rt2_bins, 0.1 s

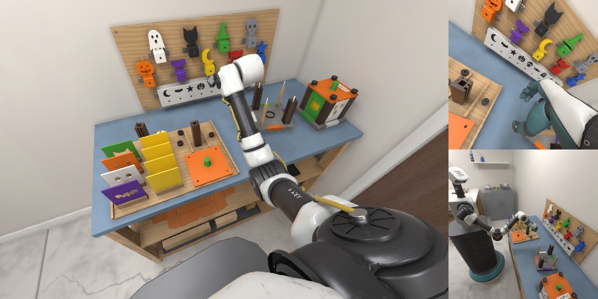R 584 -348 195, 1 -1 -100, 98 -20 1, 51, tips 15 14 125, 23 79 126, 6 79 126, -10 40 66, -21 39 60. Base. Head -29 49. Camera 79 -41 642, 55 -31 -77, -48 -88 2

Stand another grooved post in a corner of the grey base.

0 132 147 127 128 129 130 121 128 128 128 128 128 128 128 128 128 128 128 128 128 128 128 128 128 128 128 128
